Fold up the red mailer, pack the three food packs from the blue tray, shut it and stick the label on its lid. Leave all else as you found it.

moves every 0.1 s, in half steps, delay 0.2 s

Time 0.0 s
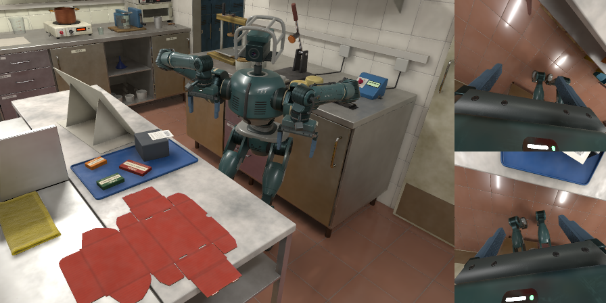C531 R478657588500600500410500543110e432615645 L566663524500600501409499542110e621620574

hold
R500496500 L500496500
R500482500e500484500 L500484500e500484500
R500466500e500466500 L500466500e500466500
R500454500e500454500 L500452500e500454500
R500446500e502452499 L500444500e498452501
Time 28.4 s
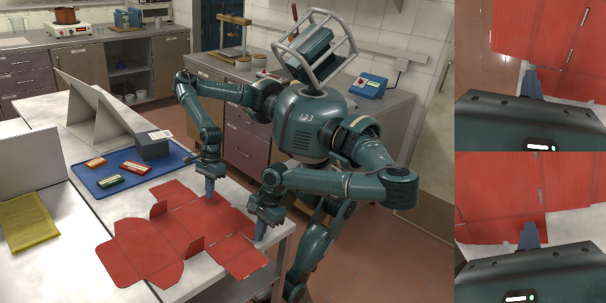C531 R490691489499596473435520573000e461617570 L530690441485598492437497578000e602620411

L471478531521504518500
L465488539511504509500
L455506552502502501500
L452518555495498496500
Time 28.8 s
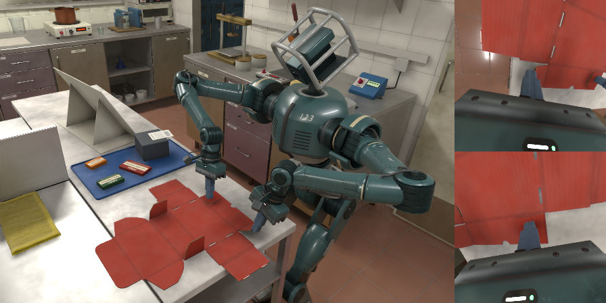C531 R490691489499596473435520573000e461617570 L527684444472596507441477578000e609622410

L455524552495498496500e413486514
L459536548e426498514
L471542531
L484540517
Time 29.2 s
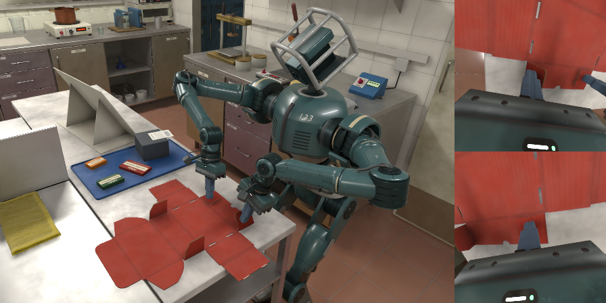C531 R490691489499596473435520573000e461618570 L518686455474596506441479578000e594620412

L493526506
hold
hold
R501494498501500498540 L494494504502500501540
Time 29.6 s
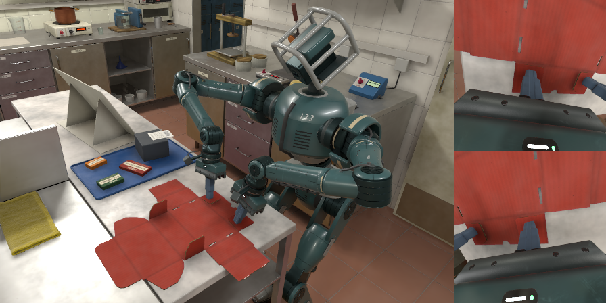C531 R490691489499596473435520573000e461617570 L514691459473596505441480578000e587621413

R502464496501500498540 L488468501501500498540
R499424497501504498540 L468446493497500492540
R500406500501514498540 L453444484494498484540
R498436505505538493540e511458505 L430472476491498476540
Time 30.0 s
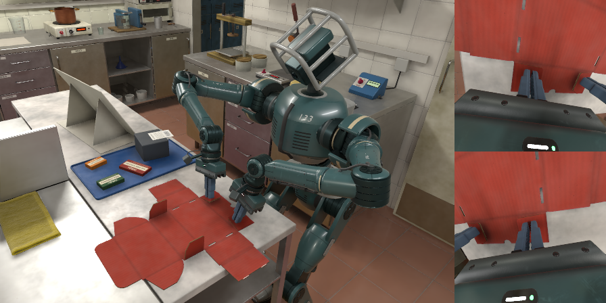C531 R490688489500596474435520574010e462616570 L513689459474597505441480578008e586620414

R495474511507560490540e510470498 L419506471491498472538
R494494513509572489540e507478494 L441542476493498477500
R495498515510574487536e506484492 L472564483495498487500
R498498514510574487500e506486492 L494564489
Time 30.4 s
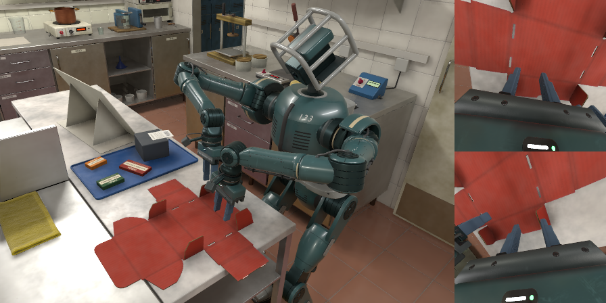C531 R490674490497597477457520588046e464608571 L499682455490600500438494578044e570616421

R498498514509574489500e506486492 L498548495
R498500514509574489500e505488493 L500536500
R496500514510574487500e504490495 L500540500
R495500511510574487500e505490498 L500542500
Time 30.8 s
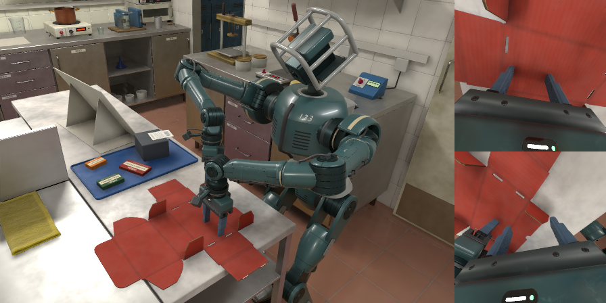C531 R489674493496599486511515598082e465605569 L496692452496600497437500578065e564621424

R495500511509572489500e505490498
R494502508508560491500
R495500507506548492500
R497500503504528495500
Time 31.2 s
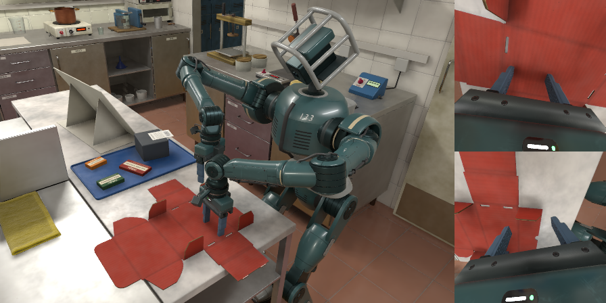C531 R489673497499600494561505579082e466603568 L496692452496600496437500578065e564621424

hold
R495502496501500498500
L500542500
hold
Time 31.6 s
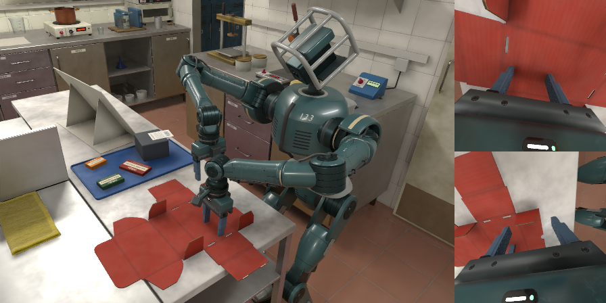C531 R489673498501600497578501563082e466602569 L496692452496600497437500578065e564621424

hold
hold
R495504496
R493506495
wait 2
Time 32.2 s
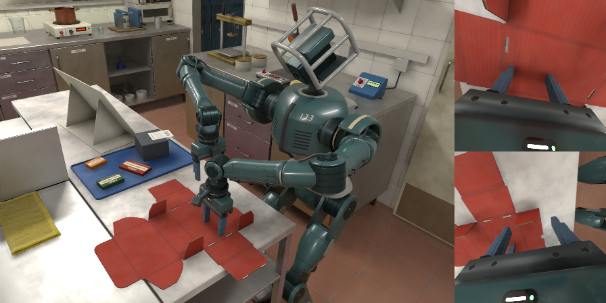C531 R489673498502600497578500563082e466602569 L496692452496600497437500578065e564621424

R495504498
R495516498
R493532497
R492548499
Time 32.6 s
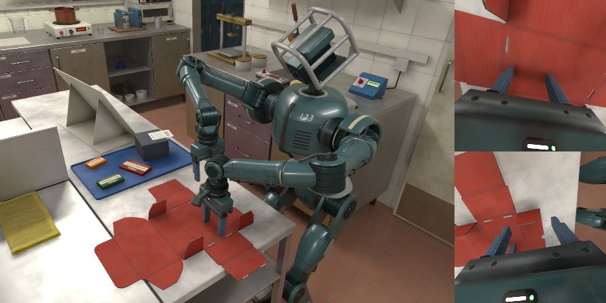C531 R488674497502600497578500563082e466603568 L496692452496600497437500578065e564621424

R492556499
R492558499
R490556498e496518489
R482538490499500502500
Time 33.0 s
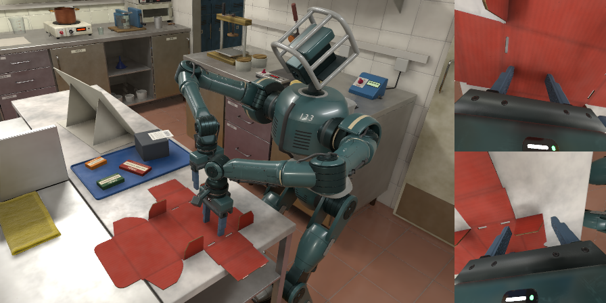C531 R487683498502600497578500563082e465607567 L496692452496600497437500578065e564621424

R474516480497500503500
R478494481497500503500
R486482487497500503500
R482472486494500508500
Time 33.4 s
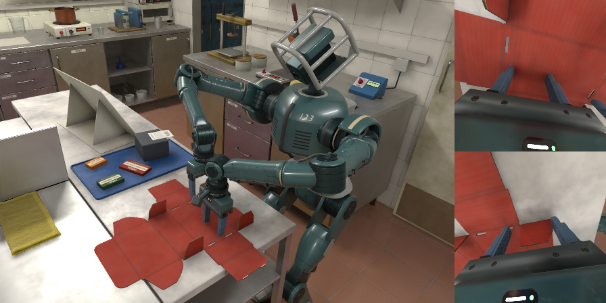C531 R485689496501600496578502563083e464610565 L496692452496600497437500578065e564621424

R479468484491500511500
R472462479486500516500
R466462474486502518500
R458466466485502520500
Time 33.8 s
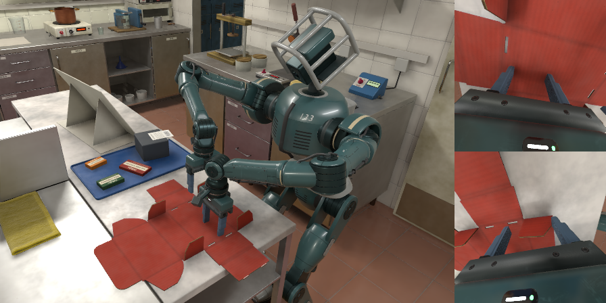C531 R483683494496600492577508563084e465607566 L496692452496600496436500577064e564621424

R451472461486500518500
R447486457486500516500
R444502458491500511500
R447518461494502508500
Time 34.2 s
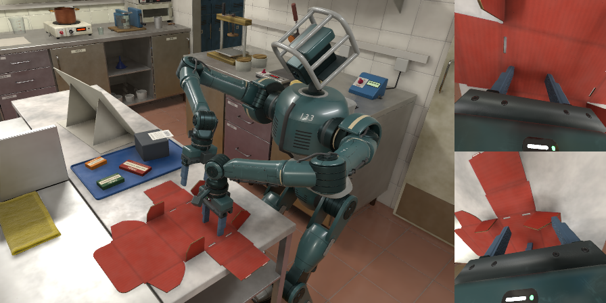C531 R476675489485597483575522562084e466603568 L495692452495600496436500577064e564621424

R452528466e501508478
R468534479
hold
hold
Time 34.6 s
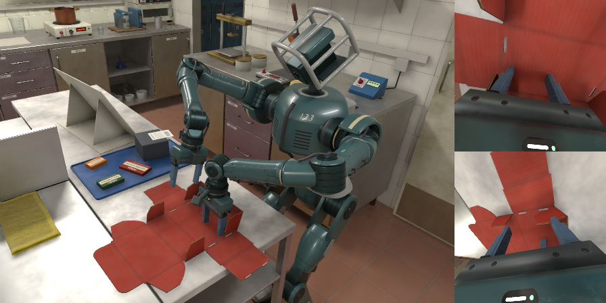C531 R468672482483597480575526561082e466603564 L495692452495600496436500577064e564621424

hold
L502516501503502497526
L499486502504498495500
L496446500507494494500
L491410500508490497500
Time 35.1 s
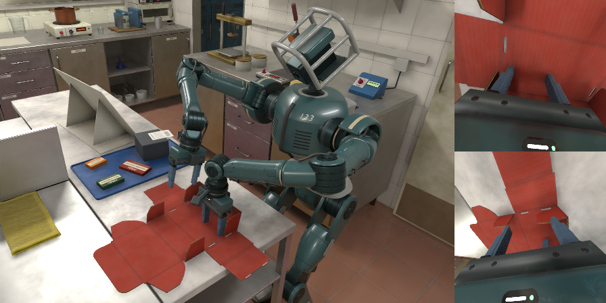C531 R468673481482596480575526560081e466603564 L495692452495600496436500577064e563621424

L500416496511480500500e516460498
L508440491511470505500
L520462494509458504500
L527474503507448499500
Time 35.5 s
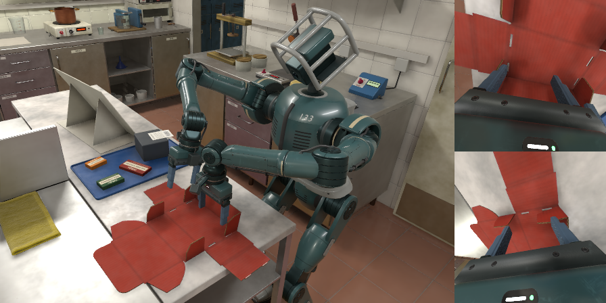C531 R467673481482596480575526560081e467603564 L495678452499600502430498571090e565615425

L538490512502442490500
L545502517499436487500
L541516522500440485500
L528526521499448487500e498492504
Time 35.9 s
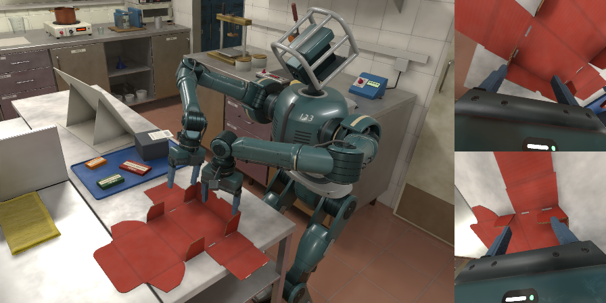C531 R467673481482596480575526560081e467603564 L501671453498600505409496541090e571611422

L505546518500468491500e483504508
L482560512
L467566505
L461562498
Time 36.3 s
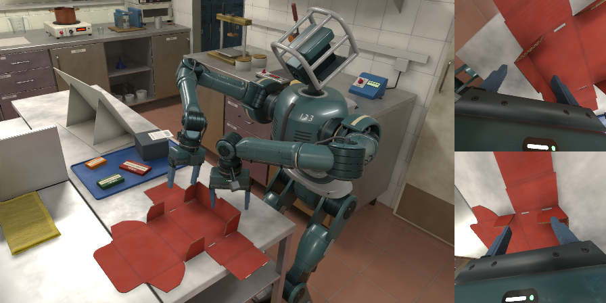C531 R467673481482596480575526560081e467603564 L508675457504600504400504507090e571610423

L471556496500500500500
L484550497
L492546499
R494528504501498503500 L496544500
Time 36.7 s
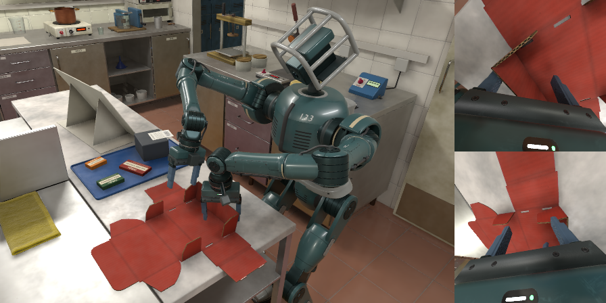C531 R467673481482596480575526560081e467603564 L502689458505600505400505505091e564617425

R487516494506496496500 L498540499
R473504482513492490500 L498540499
R450492460515492485500
R437486444516492483500
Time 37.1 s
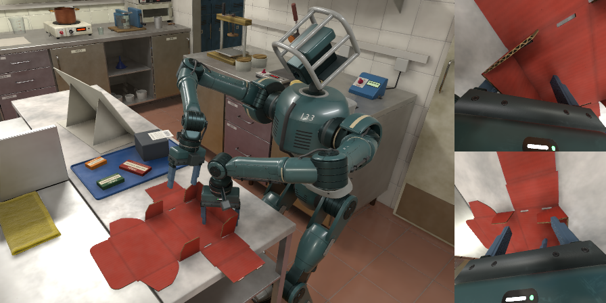C531 R467673481483596480575526561081e466604563 L501692458502600504400502504089e564618425

R436494441514496484500
R439506445511498485500
R447524452509500489500
R462554466505500493500
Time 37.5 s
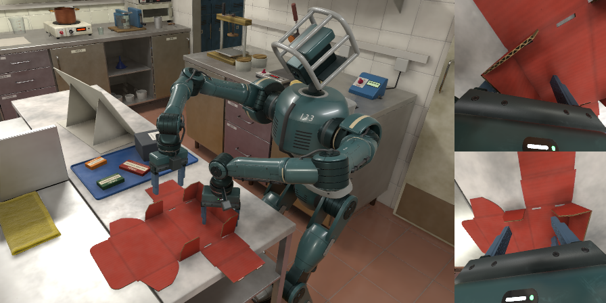C531 R456670472496600493574508567082e469610549 L501693458500600503400500504088e565618424

R476572481
R486570492500500500500
R493556495
R495532498
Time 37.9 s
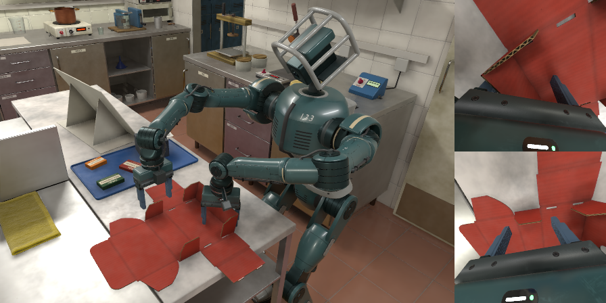C531 R449677465502600497574500567082e473619536 L501693458500600503400500504088e565618424

R495512498
hold
hold
hold
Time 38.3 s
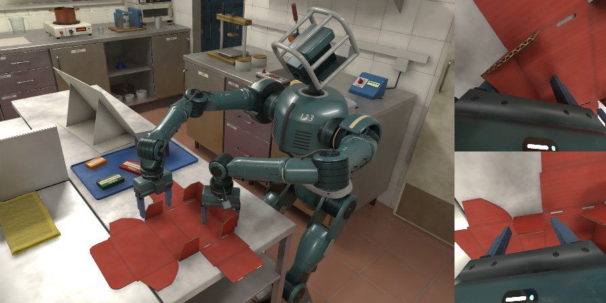C531 R449686465502600497574501567082e472623535 L501693458500600503400499504088e565618424

R495506498
R495508498
hold
R495508498
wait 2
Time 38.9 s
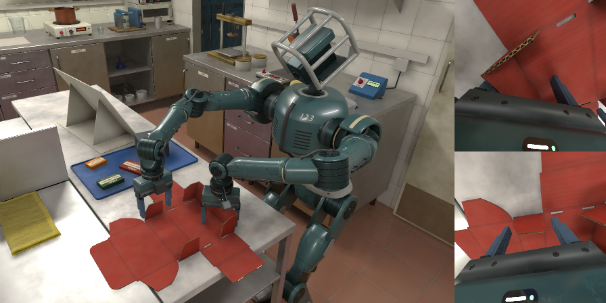C531 R448686465502600497574501567082e472623535 L501693458500600503400499504088e565618424

R488516503501506498500
R483526510501512498500
R495524517502510496500
R512512518503502497500
R511498514503500497500
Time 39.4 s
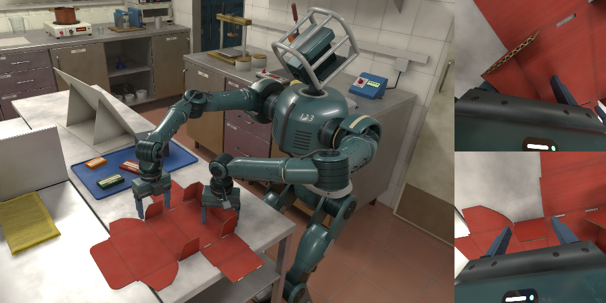C531 R447689466502600497578500563082e472624536 L501693458500600503400499504088e565618424

R509488508505500493500
R514480508507500488500
R519474513511498485500
R527470518515498480500
